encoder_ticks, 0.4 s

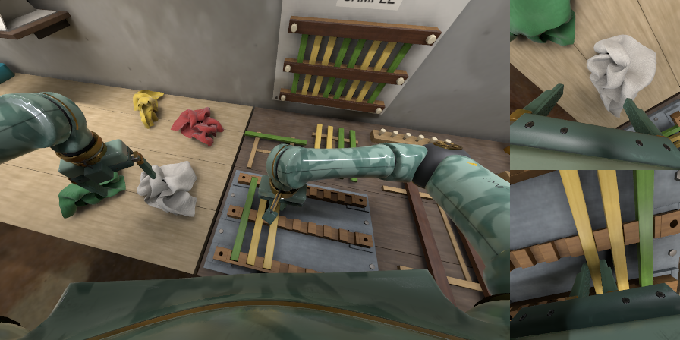R joints 70 29 -88 124 100 -114 -34, 335 -74 38, 0 1 -100, 25 97 1, 19. L joints 66 74 -62 129 118 -113 113, 376 324 128, 0 0 -100, 39 -92 0, 110. Torso joints 298. Base. Camera 152 -2 520, 54 -2 -84, -3 -100 0
2848,2374,1046,3458,3189,750,1663,19,2802,2886,1342,3511,3390,759,3332,110,298,0,0,2048

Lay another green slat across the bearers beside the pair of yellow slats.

2849,2376,1045,3460,3189,749,1664,32,2802,2886,1342,3512,3391,759,3332,110,298,0,0,2048
